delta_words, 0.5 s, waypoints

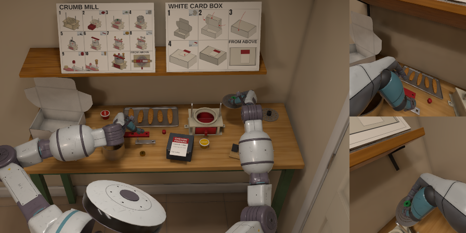R 301 1265 1452, -53 57 63, 75 -2 66, 7, tips 21 38 153, 24 75 155, 9 55 79. L -176 1329 1326, 58 70 41, 58 0 -81, 42, tips 21 -15 153, 21 -100 155, 8 -55 93. Base. Camera 2303, 0 69 72, 100 -1 0

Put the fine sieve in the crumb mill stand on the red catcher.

R left 110 up 1 near 24 cw 6 close 7t502516496i502484495m500500500 L right 0 open 1t500500500i500500500m500500500 B500500500
